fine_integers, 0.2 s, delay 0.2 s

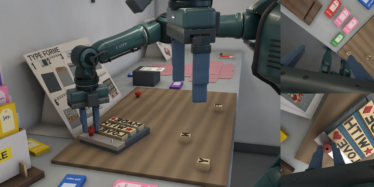R 597 -79 62, 0 0 -100, -86 -51 0, 23. L 353 269 289, 0 0 -100, 18 -98 0, 110. Base. Camera 407 775 430, 5 -95 -30, -100 -4 -3
59694,-7945,6224,-27239,15621,45,2319,35267,26950,28875,31250,2816,13,11000,0,0,0

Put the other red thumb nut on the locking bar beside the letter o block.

59725,-8015,6189,-27144,15791,47,3419,35295,26983,28872,31252,2817,5,11000,-8,18,1
